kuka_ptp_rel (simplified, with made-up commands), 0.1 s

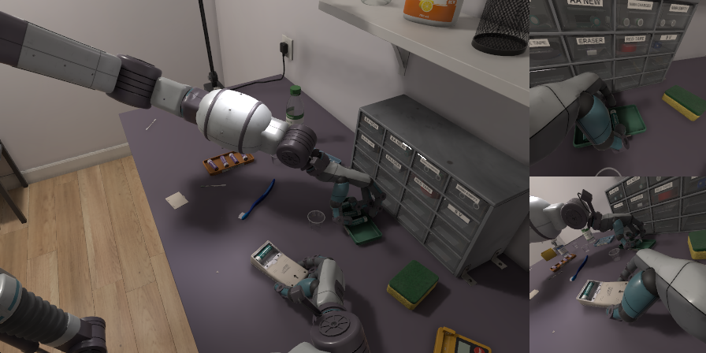R joints 28 29 -28 84 90 -58 -10, 591 -73 17, -39 68 -62, 87 50 0, 37, tips 23 19 153, 23 96 155, 9 56 78. L joints 58 29 -67 73 42 -30 63, 812 24 19, 4 -55 -84, -100 -5 -1, 30, tips 25 -23 135, 24 -94 137, 9 -54 93. Torso joints 547. Camera 412 -498 703, 21 73 -65, 95 -31 -3

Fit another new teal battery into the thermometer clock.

R: GRIP(21.8)
L: PTP_REL {A1 -0.04, A2 -0.11, A3 -0.02, A4 -0.25, A5 0.05, A6 0.16, A7 -0.13}
L: GRIP(30.2)
